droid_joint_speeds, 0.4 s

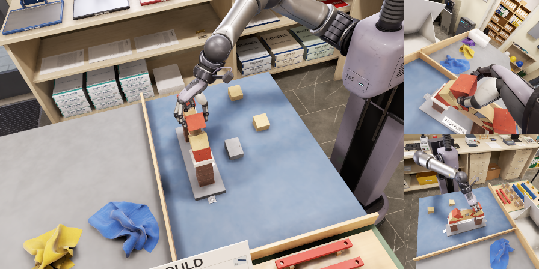R joints 129 27 49 74 -72 -46 64, 657 -88 249, 9 32 -94, 96 -27 0, 43, tips 12 11 104, 19 66 105, 5 66 105, -8 36 47. Torso joints 750. Base. Camera 898 499 868, -27 -63 -73, -86 49 -10

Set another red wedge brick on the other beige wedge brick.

[-0.04, 0.01, -0.08, 0.07, -0.06, 0.12, 0.08, 0.66, 0.000, 0.000, 0.000, 0.000, 0.000, 0.000, 0.000, 0.000, 0.000, 0.000, 0.000, 0.000, 0.000, 0.000, 0.000, 0.000]
